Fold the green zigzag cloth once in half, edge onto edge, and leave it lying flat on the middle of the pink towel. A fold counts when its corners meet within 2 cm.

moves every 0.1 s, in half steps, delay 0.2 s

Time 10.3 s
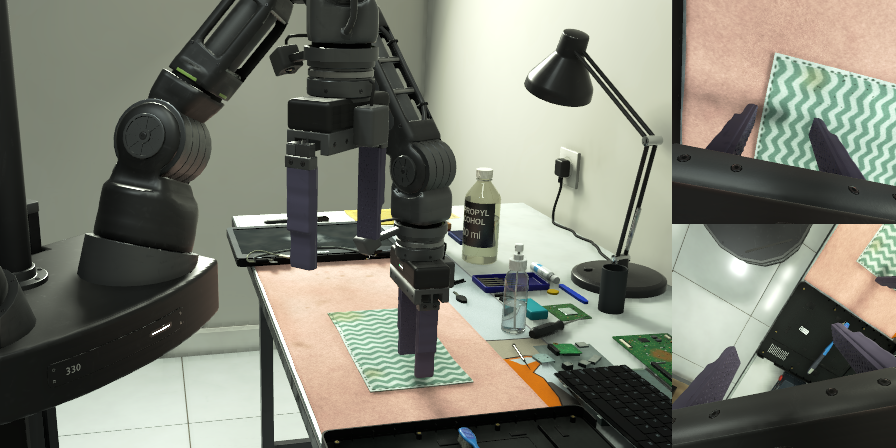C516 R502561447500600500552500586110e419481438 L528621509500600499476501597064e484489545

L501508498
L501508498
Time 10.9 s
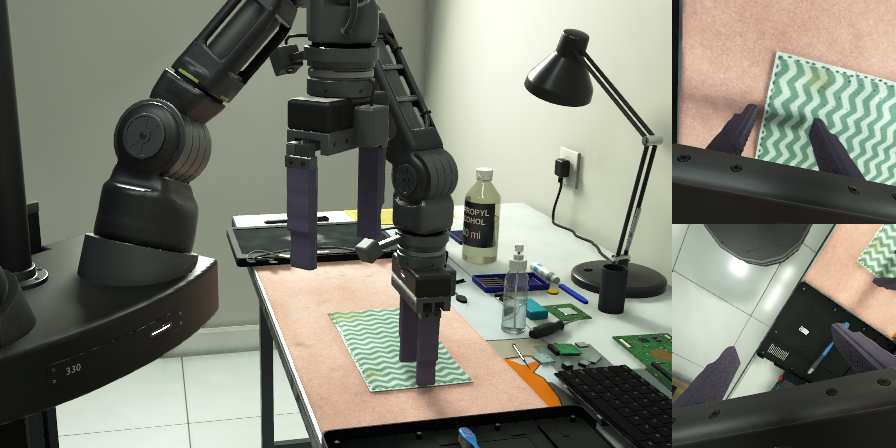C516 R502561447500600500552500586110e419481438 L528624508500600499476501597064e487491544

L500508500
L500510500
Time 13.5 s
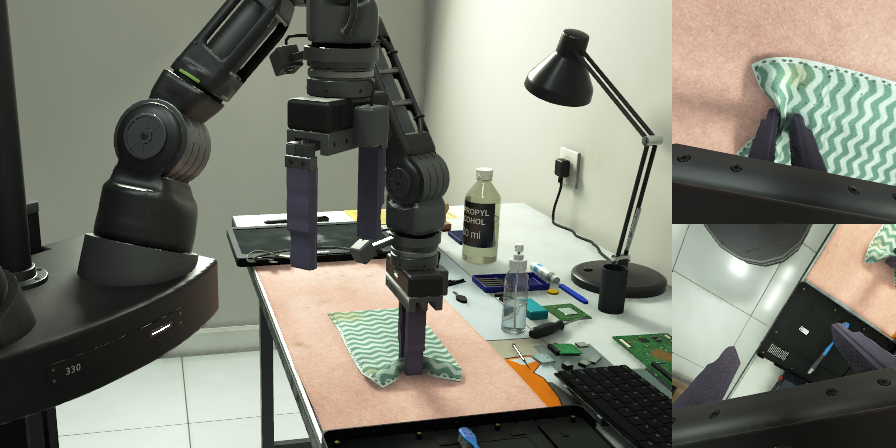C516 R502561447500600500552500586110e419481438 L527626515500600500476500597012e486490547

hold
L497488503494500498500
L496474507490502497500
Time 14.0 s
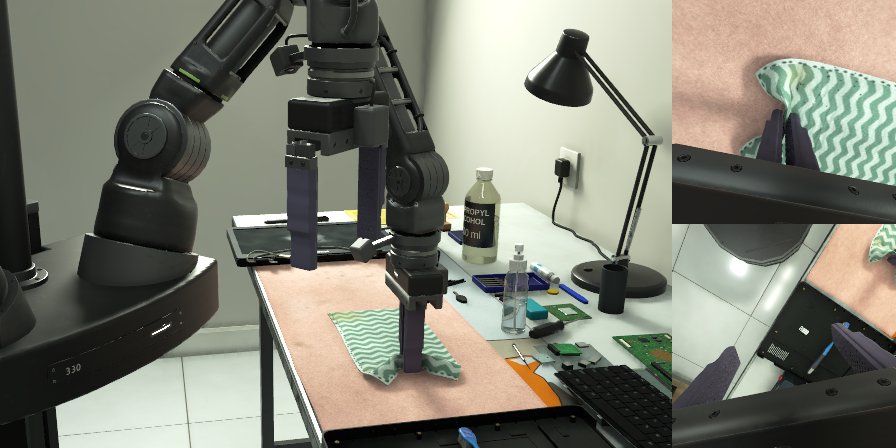C516 R502561447500600500552500586110e419481438 L526625515501600498475502597007e484490548

L488450542476500495500
L485456552474500495500
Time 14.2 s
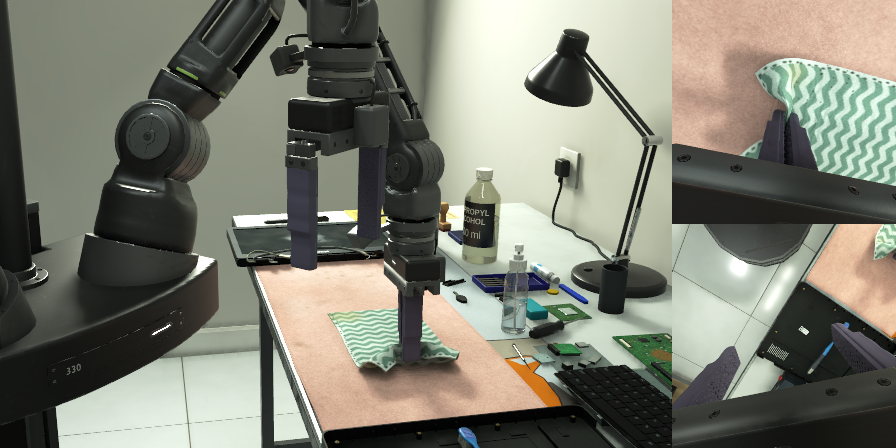C516 R502561447500600500552500586110e419481438 L526621517502600492476508597004e480487552

L485464560475500493500
L484472564475502493500
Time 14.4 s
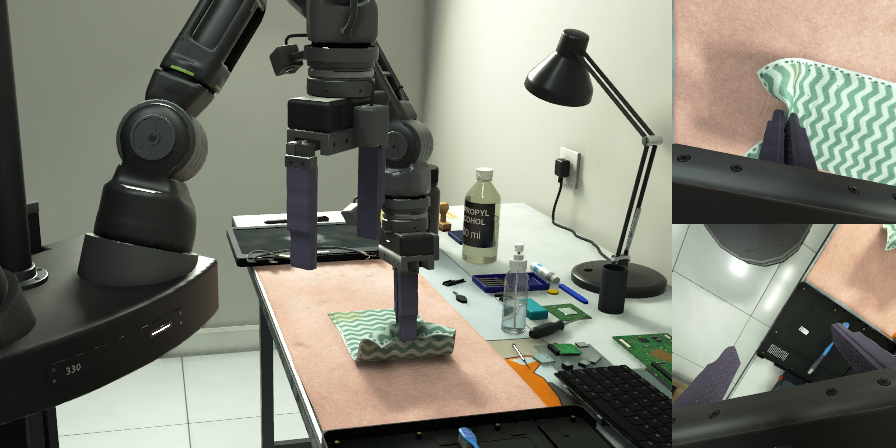C516 R502561447500600500552500586110e419481438 L525615522504599484476517596004e472484557

L483482566474502495500
L481494565474502495500
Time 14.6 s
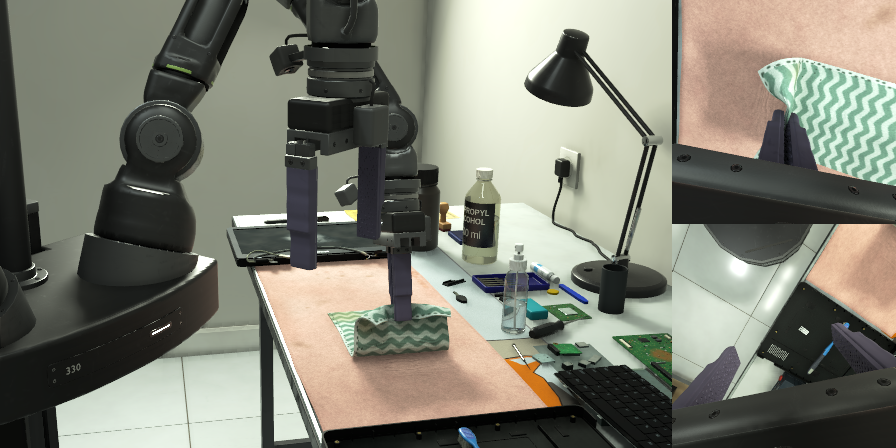C516 R502561447500600500552500586110e419481438 L523611529507596474477526594004e465482559

L483504566475502493500
L484514564475502493500
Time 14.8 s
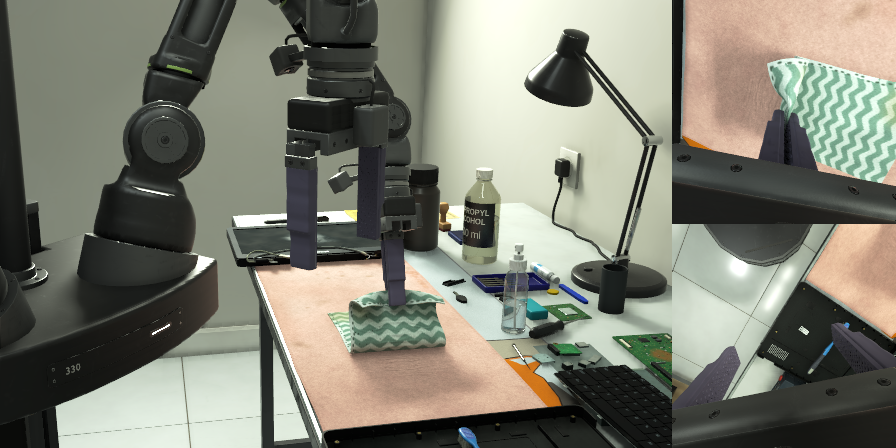C516 R502561447500600500552500586110e419481438 L522609536508593465478536591004e461481561

L484524558477502493500
L486532550479502494500
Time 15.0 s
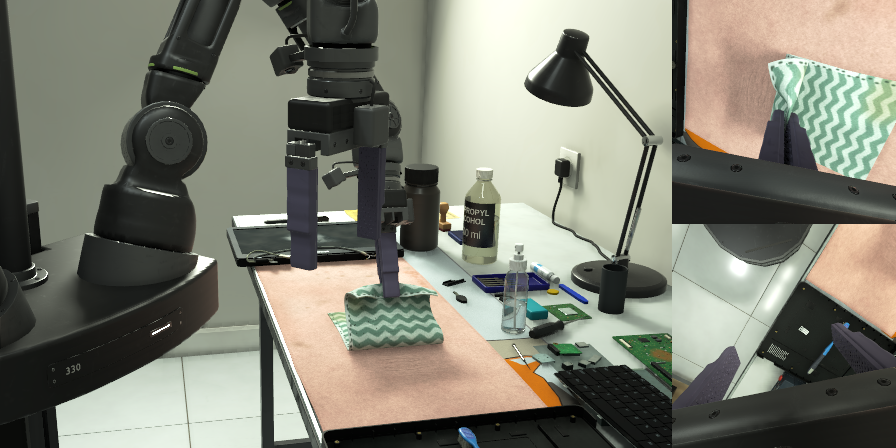C516 R502561447500600500552500586110e419481438 L520610544510589456479545587004e462482563

L490534537483500495500
L491532524485500496500
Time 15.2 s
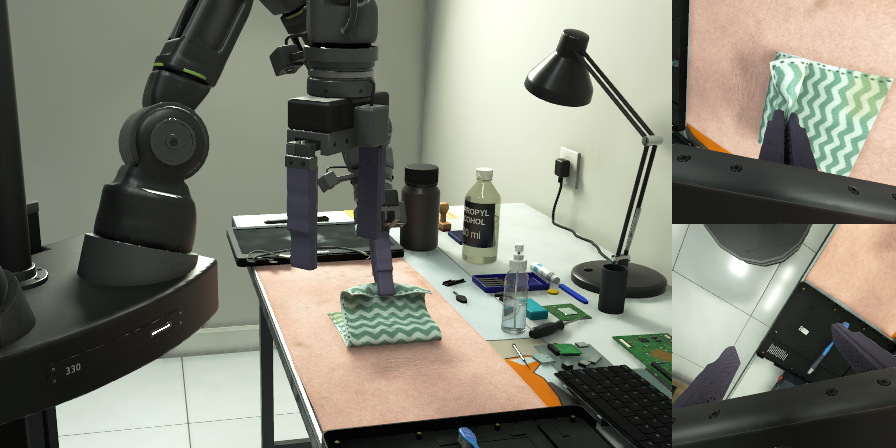C516 R502561447500600500552500586110e419481438 L518612550512585448480553582004e466485566

L492526514489502495500
L493518509493500496500
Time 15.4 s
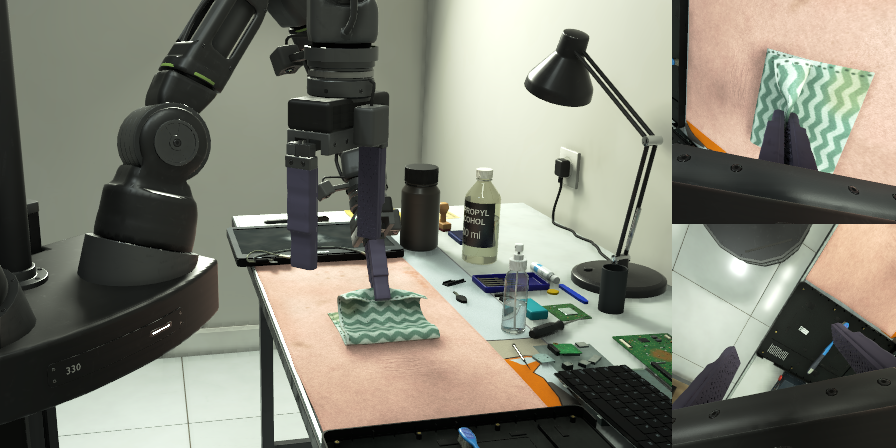C516 R502561447500600500552500586110e419481438 L518616555513580442481559578004e471489570

L497508503
hold
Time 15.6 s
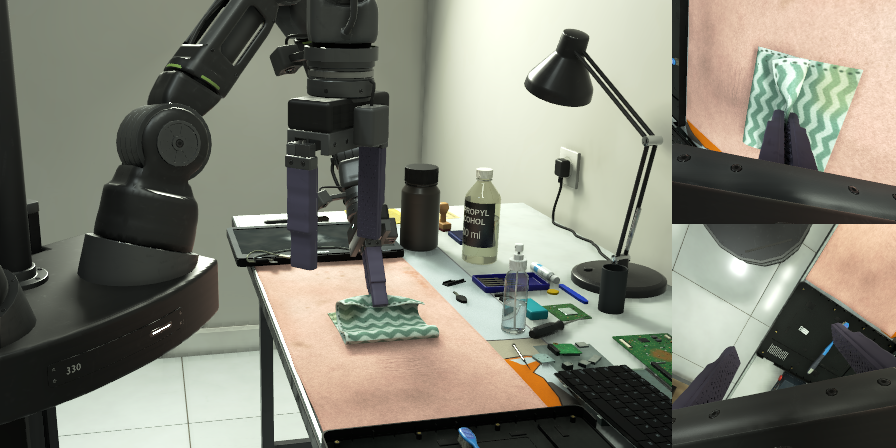C516 R502561447500600500552500586110e419481438 L517620557514577438483563575004e474493573

hold
L498498499500500500522
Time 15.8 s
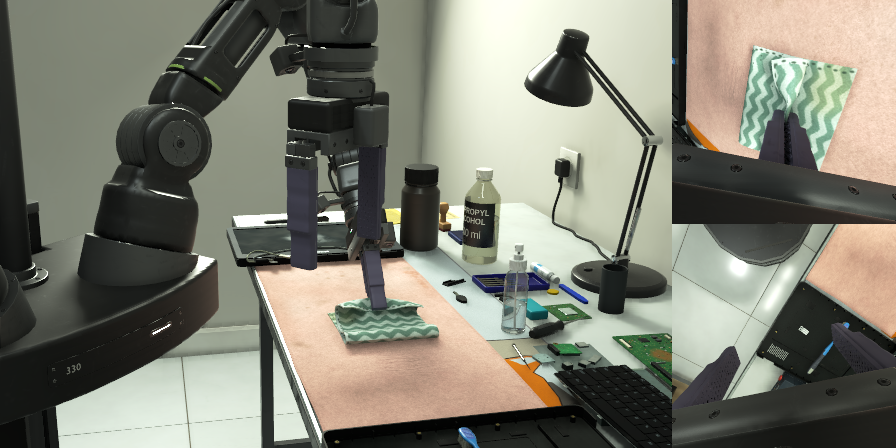C516 R502561447500600500552500586110e419481438 L517621557515576437483564575004e475494574

hold
hold
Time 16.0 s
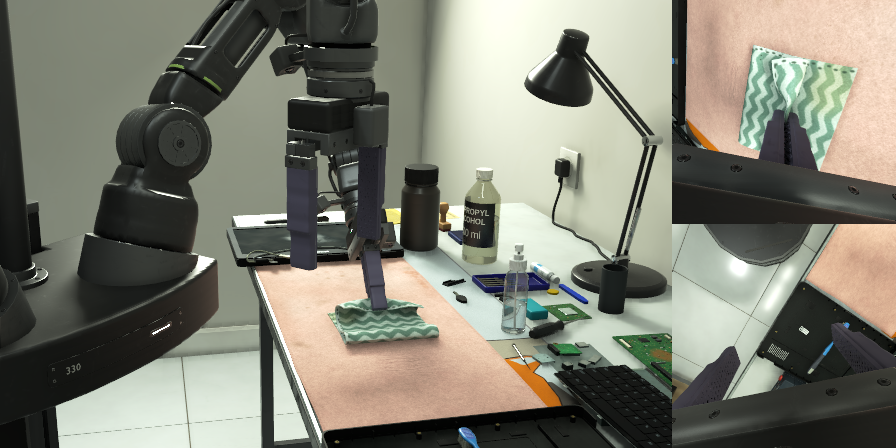C516 R502561447500600500552500586110e419481438 L517621557515577438483564575004e475494574

hold
hold
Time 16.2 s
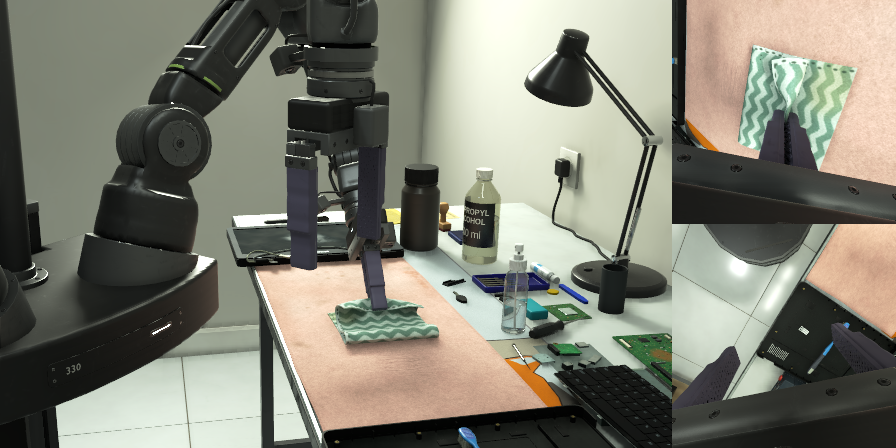C516 R502561447500600500552500586110e419481438 L517621558515577438483564575008e475494574

hold
L498498501
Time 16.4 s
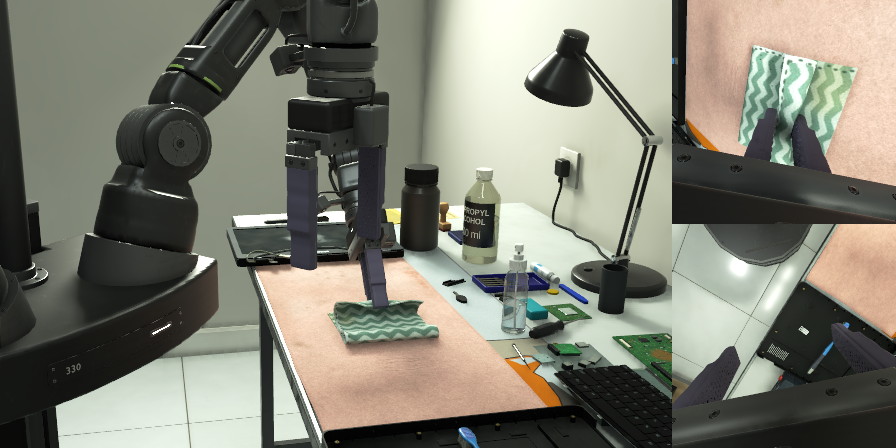C516 R502561447500600500552500586110e419481438 L517621557515577438483564575025e475494574

L494496515
L488494534
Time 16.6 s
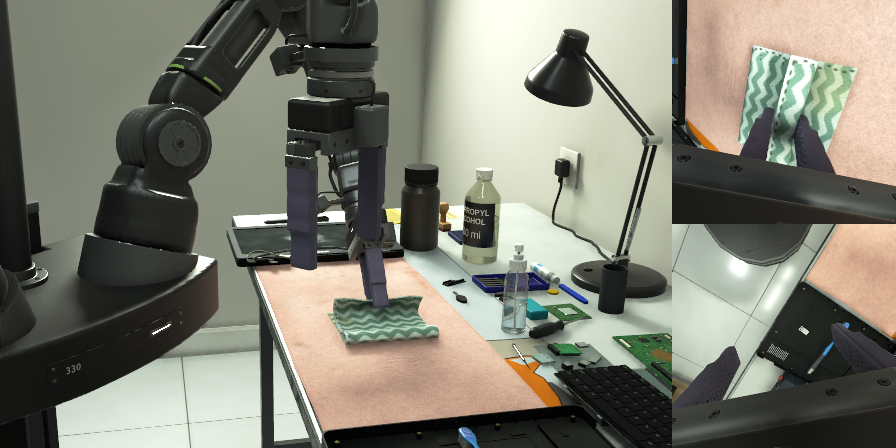C516 R502561447500600500552500586110e419481438 L517621558515577438483564575026e475494574

L485484552
L483470560
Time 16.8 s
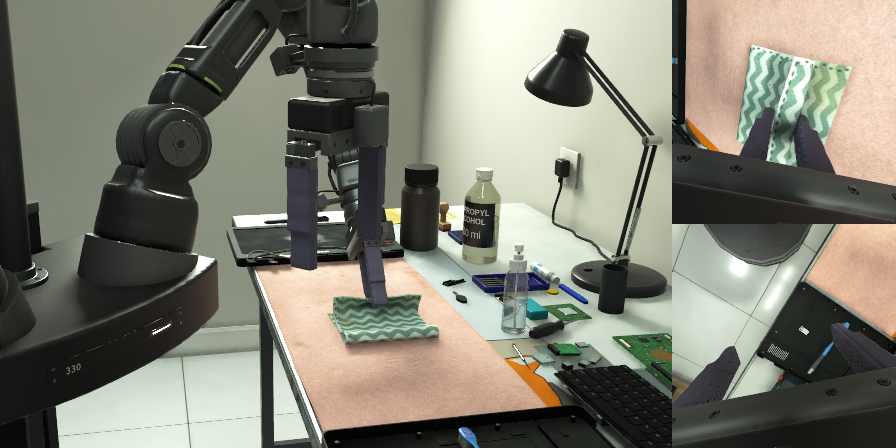C516 R502561447500600500552500586110e419481438 L516621560515577438483564575026e475494575

L485448552500502500500
L489432540500502500534
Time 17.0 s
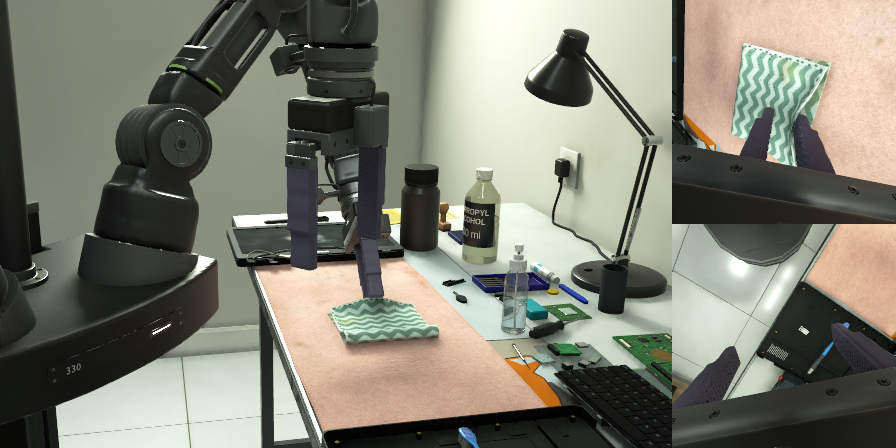C516 R502561447500600500552500586110e419481438 L515619566515577438483564575026e474495576

L492426527
L493430517
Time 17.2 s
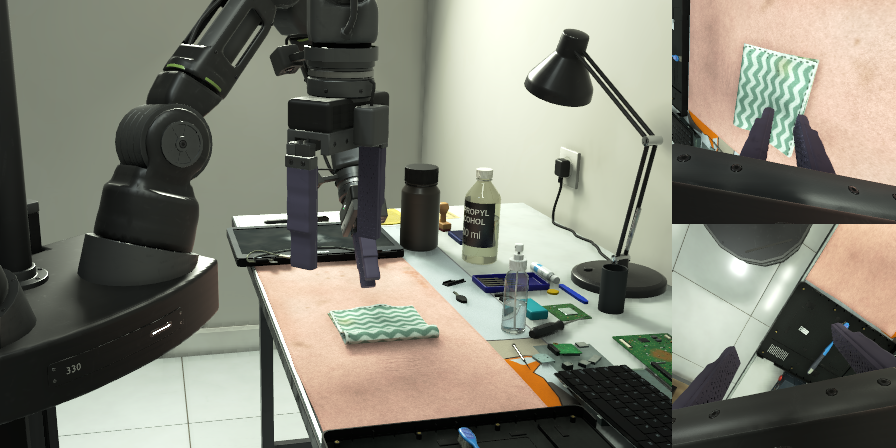C516 R502561447500600500552500586110e419481438 L513612572515577438483564575026e472493575

L495440509
L497454503
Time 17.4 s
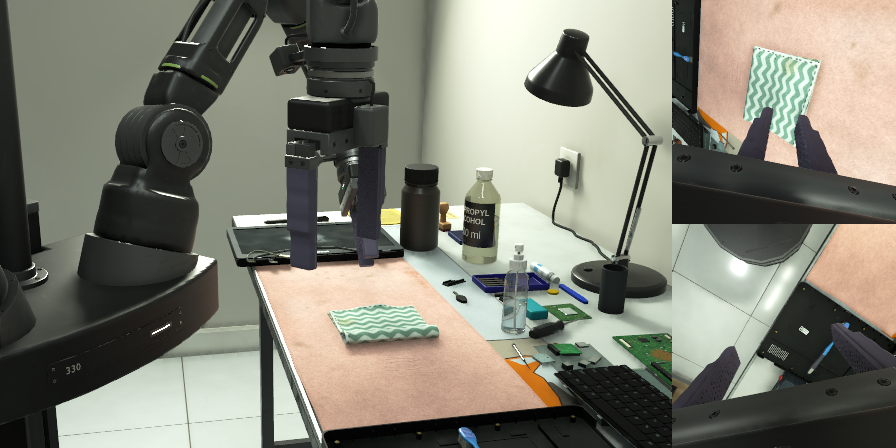C516 R502561447500600500552500586110e419481438 L513604575515577438483564575033e468490573

L498474501
hold
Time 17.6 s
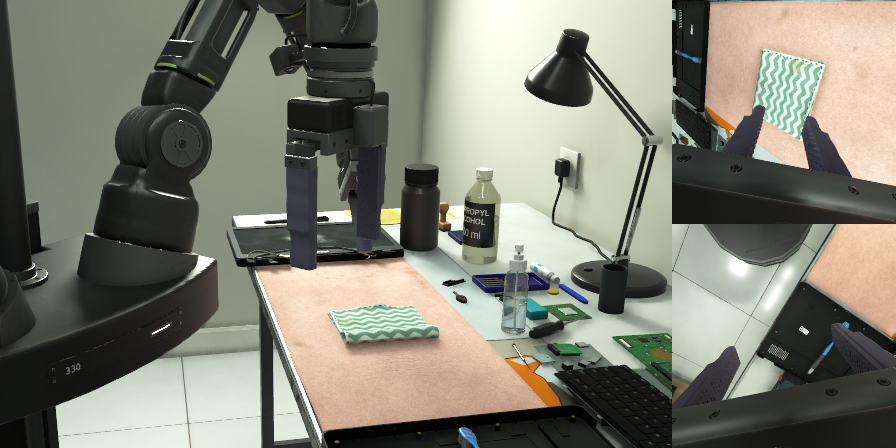C516 R502561447500600500552500586110e419481438 L512598576515577438483564575051e465487571

hold
hold
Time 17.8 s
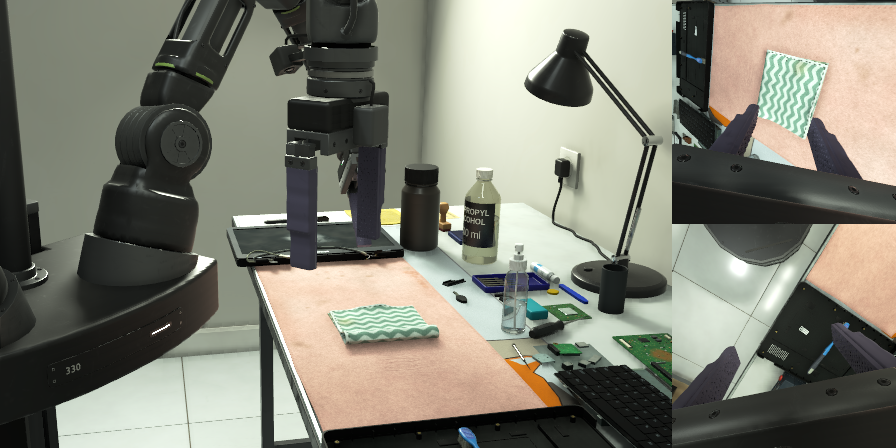C516 R502561447500600500552500586110e419481438 L512596576515577438483564575060e464486570

hold
hold
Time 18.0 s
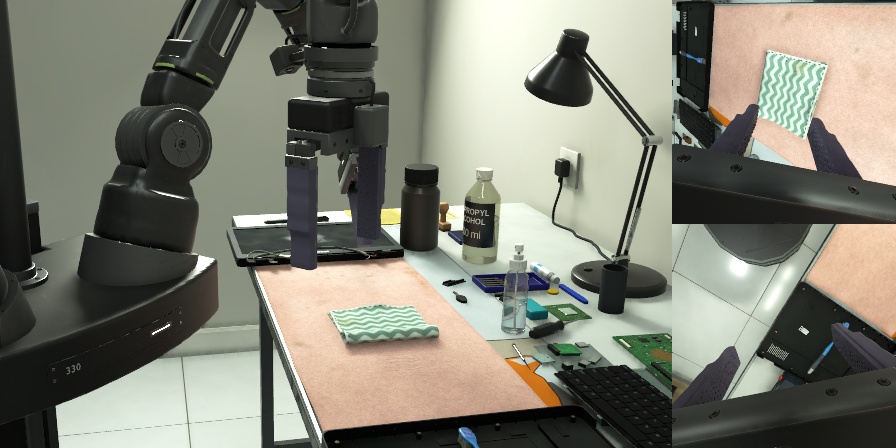C516 R502561447500600500552500586110e419481438 L512596576515577437483564575060e464486570

hold
hold
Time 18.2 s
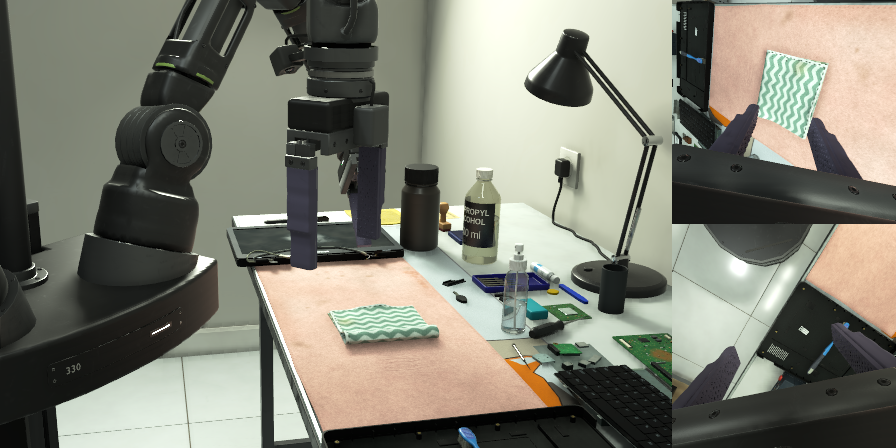C516 R502561447500600500552500586110e419481438 L512596576515577437483564575060e464486570

hold
hold
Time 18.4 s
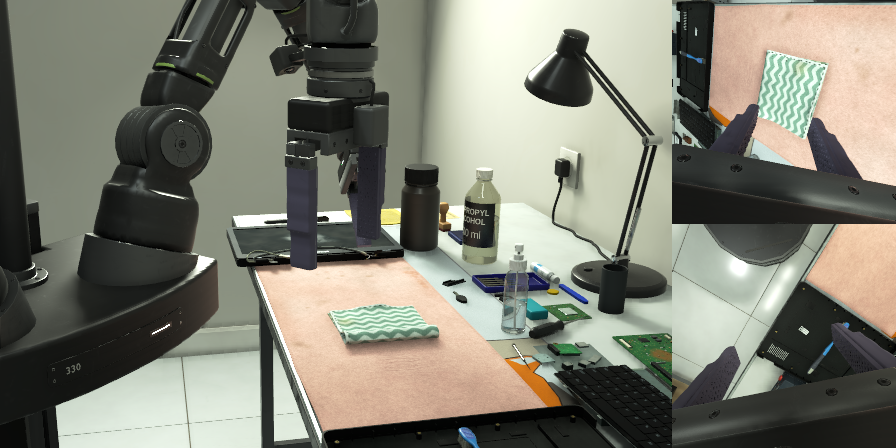C516 R502561447500600500552500586110e419481438 L512596576515577437483564575060e464486570

hold
hold
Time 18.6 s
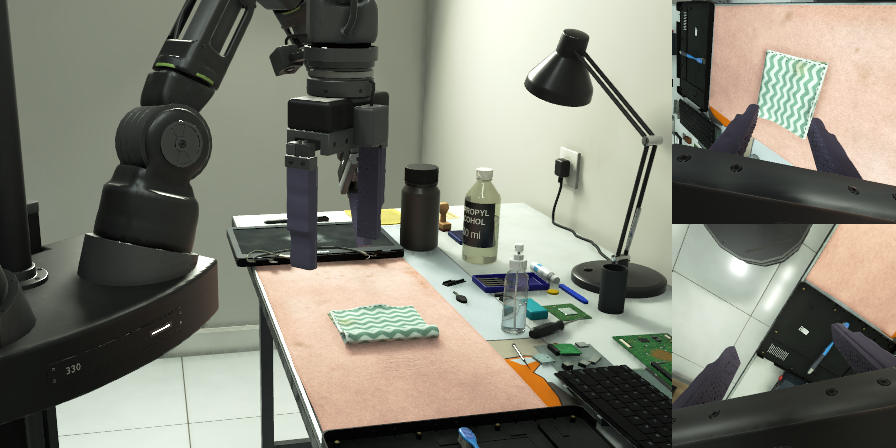C516 R502561447500600500552500586110e419481438 L512596576515577437483564575060e464486570

done
